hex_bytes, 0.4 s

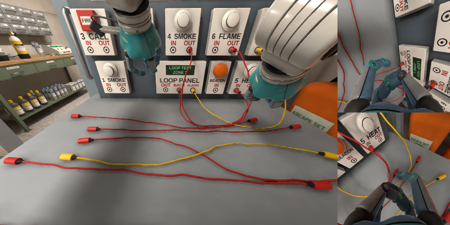R 256 119 277, 50 63 59, 9 64 -77, 0, tips 0 24 79, 16 0 123, 0 -5 96, -17 0 124. L -61 66 344, 0 76 65, -58 -53 62, 0, tips 0 -23 79, 17 0 123, 0 6 96, -17 0 123. Base. Head 0 32. Camera 244, 0 53 85, 100 0 0

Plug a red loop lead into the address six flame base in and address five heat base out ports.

75F82C9306A9A40C91FFF800809816800800800800800800800800800BA89769826C4C2451CFFF800800800800800800800800800800800800800800800800800
